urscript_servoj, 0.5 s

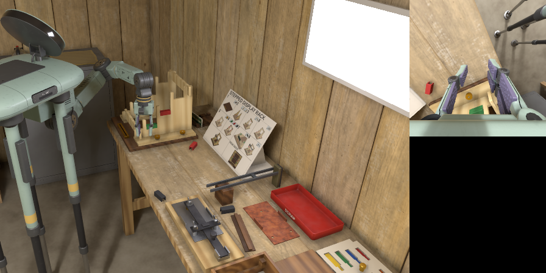R joints -6 111 70 119 59 92 37, 394 -336 158, -9 -4 -100, -41 91 0, 42. Torso joints 610. Base. Camera -982 -1281 1051, 80 37 -48, 44 -90 4
servoj([-0.0977, 1.9292, 1.2176, 2.0804, 1.0251, 1.6091, 0.6406])
rq_move(165)
set_torso([0.610])
set_base([0.000, 0.000, 0.0000])

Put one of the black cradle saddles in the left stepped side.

servoj([0.2103, 1.8884, 1.3085, 2.0326, 1.1455, 1.4865, 0.1256])
